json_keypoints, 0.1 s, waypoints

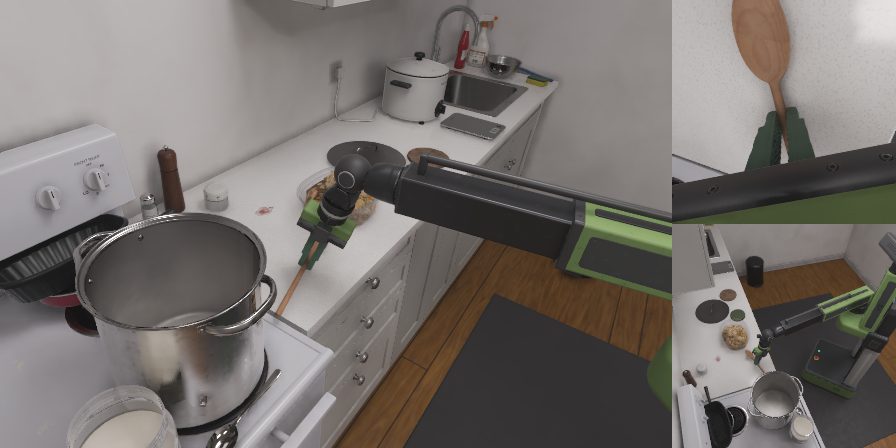R 543 714 946, 15 30 -94, -42 -84 -34, 10. Camera -253 837 1602, 80 -19 -57, -18 -98 6
{"arm": {"points": [524.1, 677.6, 1058.9, 548.8, 726.2, 951.0, 536.3, 701.3, 941.0]}}

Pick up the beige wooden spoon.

{"arm": {"points": [536.4, 675.7, 1057.6, 544.6, 722.8, 947.1, 541.3, 703.9, 940.6]}}
